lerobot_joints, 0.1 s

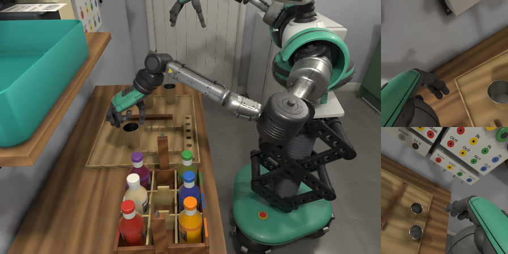R joints 126 25 -76 100 -99 100 -107, 484 -4 371, 0 0 -100, 100 0 0, 96, tips 15 -12 123, 21 106 124, 4 106 125, -13 107 122, -28 104 102. L joints 79 71 -55 95 66 -72 40, 594 401 185, 2 -9 -100, -96 -28 1, 54, tips 15 -12 125, 23 -81 126, 7 -82 126, -10 -40 66, -21 -39 59. Torso joints 193. Base. Camera 299 1026 641, 14 -80 -58, -99 -17 0
{"right_j1.pos": 125.8, "right_j2.pos": 25.1, "right_j3.pos": -76.4, "right_j4.pos": 99.9, "right_j5.pos": -99.4, "right_j6.pos": 100.1, "right_j7.pos": -107.4, "right_grip.pos": 100, "right_thumb_x.pos": 14.9, "right_thumb_y.pos": -12.0, "right_thumb_z.pos": 123.1, "right_index_x.pos": 21.1, "right_index_y.pos": 105.6, "right_index_z.pos": 124.2, "right_middle_x.pos": 3.9, "right_middle_y.pos": 106.3, "right_middle_z.pos": 125.3, "right_ring_x.pos": -12.5, "right_ring_y.pos": 106.7, "right_ring_z.pos": 121.6, "right_little_x.pos": -28.1, "right_little_y.pos": 104.4, "right_little_z.pos": 102.2, "left_j1.pos": 78.9, "left_j2.pos": 71.4, "left_j3.pos": -55.0, "left_j4.pos": 95.3, "left_j5.pos": 65.6, "left_j6.pos": -72.4, "left_j7.pos": 39.8, "left_grip.pos": 56, "left_thumb_x.pos": 14.7, "left_thumb_y.pos": -12.4, "left_thumb_z.pos": 124.6, "left_index_x.pos": 23.4, "left_index_y.pos": -81.4, "left_index_z.pos": 125.9, "left_middle_x.pos": 6.7, "left_middle_y.pos": -81.6, "left_middle_z.pos": 125.7, "left_ring_x.pos": -9.6, "left_ring_y.pos": -40.3, "left_ring_z.pos": 65.9, "left_little_x.pos": -21.0, "left_little_y.pos": -38.8, "left_little_z.pos": 59.4, "t1.pos": 193.0, "forward.pos": 0.0, "left.pos": 0.0, "turn_left.pos": 0.0}

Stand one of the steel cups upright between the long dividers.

{"right_j1.pos": 125.8, "right_j2.pos": 25.1, "right_j3.pos": -76.3, "right_j4.pos": 99.9, "right_j5.pos": -99.3, "right_j6.pos": 100.1, "right_j7.pos": -107.4, "right_grip.pos": 100, "right_thumb_x.pos": 14.9, "right_thumb_y.pos": -12.0, "right_thumb_z.pos": 123.1, "right_index_x.pos": 21.1, "right_index_y.pos": 105.6, "right_index_z.pos": 124.2, "right_middle_x.pos": 3.9, "right_middle_y.pos": 106.3, "right_middle_z.pos": 125.3, "right_ring_x.pos": -12.6, "right_ring_y.pos": 106.7, "right_ring_z.pos": 121.6, "right_little_x.pos": -28.2, "right_little_y.pos": 104.3, "right_little_z.pos": 102.2, "left_j1.pos": 77.8, "left_j2.pos": 65.7, "left_j3.pos": -56.1, "left_j4.pos": 95.6, "left_j5.pos": 60.6, "left_j6.pos": -72.4, "left_j7.pos": 46.2, "left_grip.pos": 66, "left_thumb_x.pos": 14.8, "left_thumb_y.pos": -7.3, "left_thumb_z.pos": 124.6, "left_index_x.pos": 23.4, "left_index_y.pos": -86.3, "left_index_z.pos": 125.9, "left_middle_x.pos": 6.7, "left_middle_y.pos": -86.7, "left_middle_z.pos": 125.7, "left_ring_x.pos": -9.6, "left_ring_y.pos": -40.3, "left_ring_z.pos": 66.0, "left_little_x.pos": -20.9, "left_little_y.pos": -38.7, "left_little_z.pos": 58.6, "t1.pos": 193.0, "forward.pos": 0.1, "left.pos": 0.0, "turn_left.pos": 0.0}
